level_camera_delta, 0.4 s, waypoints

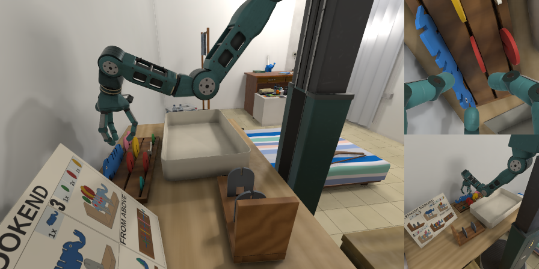R -284 262 547, 3 99 -16, 71 -13 -69, 44, tips 0 -31 153, 26 15 152, -27 15 152. Base. Camera 404, -1 42 91, 100 2 0

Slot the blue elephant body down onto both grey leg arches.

R460515516499517499501t500499500i501501500m500500500 B500500500
